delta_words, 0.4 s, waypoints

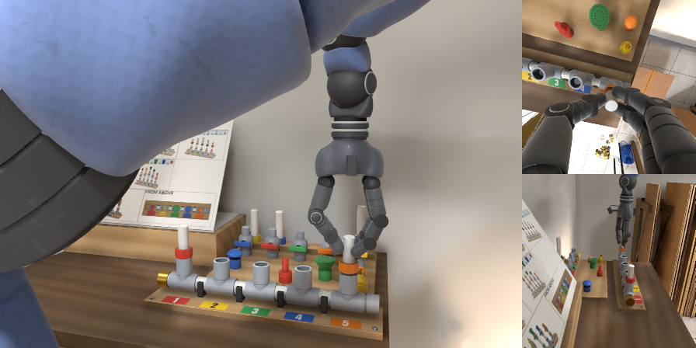R 144 210 663, 0 100 0, 99 0 -11, 7, tips 0 -15 176, 15 14 178, -15 15 178. Camera 1168, 0 14 99, 100 1 0

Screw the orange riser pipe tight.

R right 1 away 2 cw 43 close 7t500518492i500486495m500484494
